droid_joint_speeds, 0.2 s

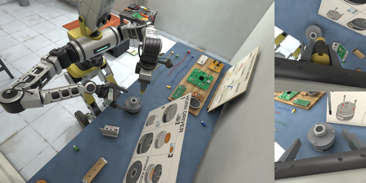R joints 97 66 -101 138 -130 32 45, 413 -82 873, 56 66 -50, 76 -65 0, 108. L joints 120 -12 -93 35 -65 109 -97, 486 -54 1027, 0 -1 -100, 55 -84 0, 33. Torso joints 238. Base. Camera 749 -440 1538, -39 51 -77, 71 69 10

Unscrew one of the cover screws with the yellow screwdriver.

[-0.36, -0.29, -0.10, -0.21, -0.75, -0.08, 0.44, 0.02, 0.02, -0.01, 0.00, 0.30, 0.10, -0.13, 1.35, 0.84, -0.001, 0.000, 0.000, 0.00]
